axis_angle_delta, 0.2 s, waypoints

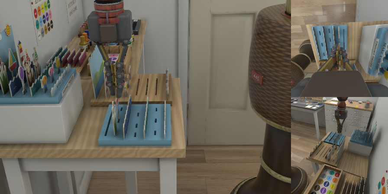R 679 154 907, -1 0 -100, 95 -31 -1, 1. Camera 808 943 1261, -22 -87 -43, -96 26 -4

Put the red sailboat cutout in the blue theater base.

position: 0.0 0.0 -0.5; rotation: 0.96 -0.18 0.22 0.1; gripper: 0.0
